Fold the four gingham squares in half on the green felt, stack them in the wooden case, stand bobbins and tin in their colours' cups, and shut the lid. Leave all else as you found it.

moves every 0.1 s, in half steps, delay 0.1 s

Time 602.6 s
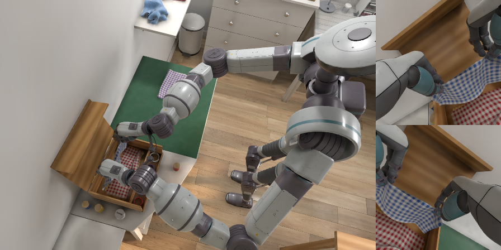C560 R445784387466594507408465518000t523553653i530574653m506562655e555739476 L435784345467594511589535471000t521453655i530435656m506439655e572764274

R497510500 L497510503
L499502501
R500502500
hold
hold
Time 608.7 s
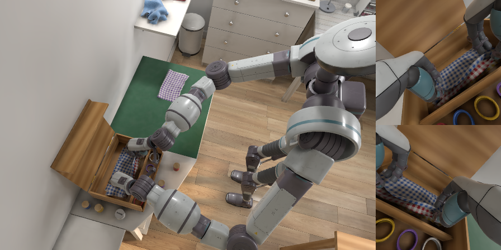C560 R460818384492600502404491525019t521538654i530577654m506577655e561753469 L447819342493600503593508463018t521461653i530423655m506423654e574766274

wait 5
R501500499499500499500 L501500499
L504500499500498500500
R504500499500500497500 L506498497499498499500
R507498498500500497500 L506498497
R510496498499502496500 L507496496499498496500
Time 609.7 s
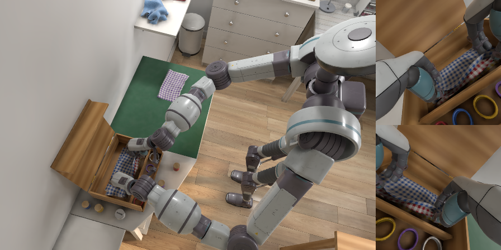C560 R461817383493600502403493525019t521538654i530577654m506578655e561753469 L448819342493600502593507464018t521461653i529423655m506423654e574765273

R511496500497502494500 L511496494499498496500
R513496496498500493500e496488504 L513492496497498494500
R513494496498500493500e492480506 L515492495497498494500
R513490496498500493500e492482506 L515490495498498493500
R514492497498498493500 L517490494
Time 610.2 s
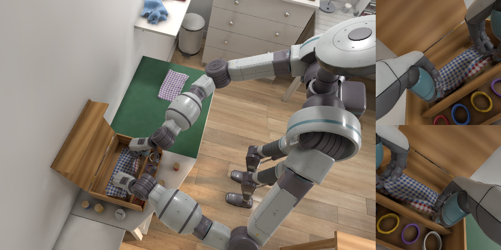C560 R465816382499600500403499526018t521539653i530577654m506578655e560751470 L452818340498600500594502466018t521461653i529422655m506423654e575764271

R510486496 L514482497499498496500
R508480497 L513474498
R507474498500496500500t500497500 L510470498500498500500
R504470501t500499500 L508466497500498500500
R501468501 L506464500501498501500
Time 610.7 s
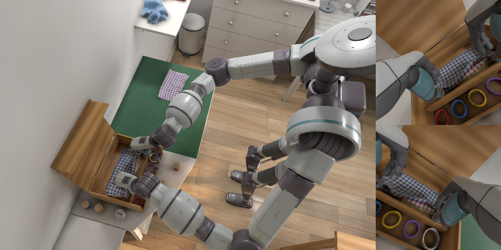C560 R467811382500600500403500523019t521538653i530577654m506578655e559749472 L455811340499600500594501467018t521461653i529422655m506423654e575761269

R500468503500498503500 L501464501501498501500
R499468504e495482514 L501466504500498503500
R497464506501498504500 L499462504500498503500
R496460507501498504500 L500460506501498504500e496484490
R497464506 L499464504
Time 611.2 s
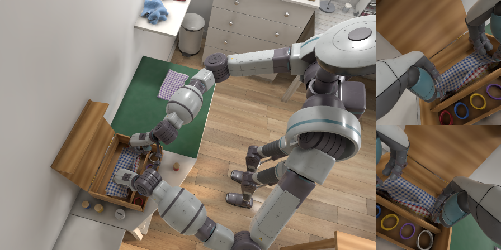C560 R466801383497600501402497522019t521538653i530577654m506578655e558745475 L455801341496600501595504469018t521461653i529422655m506423654e575758267

R494466506500498503500 L499470504501498501500
R494470506 L497474506501498501500
R494482506 L499482504
R497488503 L500488503
hold
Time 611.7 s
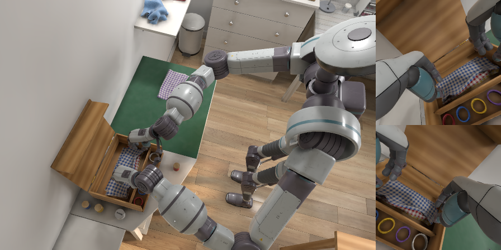C560 R465796384496600501402496521019t521538653i530577654m506578655e557743477 L454796342495600501595505470018t521461653i529422655m506423654e574756266

L499498499
R500500500
hold
hold
R497502500500498500500t500504500i500497500m500496500 L500498500
R490504499500496497500t500506500i500495500m500495500 L501498499
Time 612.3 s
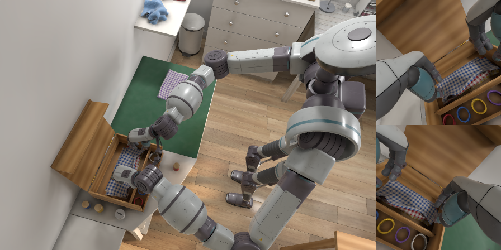C560 R465796384496600501402496520015t521540653i530576655m506576655e557743477 L454795342495600501595505470018t521461653i529422655m506423654e574756266

R483508498500494494500m500495500 L503494494501502501500
R479512496498494493500t500505500i500495500m500495500 L503494491
R477520495500492492500t500505500i500495500m500495500e494492483 L503492489500502500500
R477526495498490490500t500505500i500495500m500495500e493490482 L504492487
R479530493498488490500t500505500i500495500m500495500e490482485 L504490487500504500500
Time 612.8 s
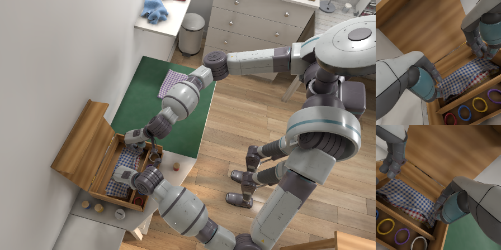C560 R460799383503600500401503514001t521547653i530569655m506569655e556741473 L455793340495600502595505469018t521461653i529422655m506423654e575754264

R483534495497488489500t500501500i500499500m500499500e488478486 L504492487
R487536496498488490500t500505498i500496499m500498499e491484483 L503490489
R490538496498490490500t501509497i500493498m500496499e498500482 L503488489500502500500
R499542496t501510497i500493498m500496499e502514483 L504490490
R501542496t501506498i500495498m500498499e504518490 L504494490500502500500
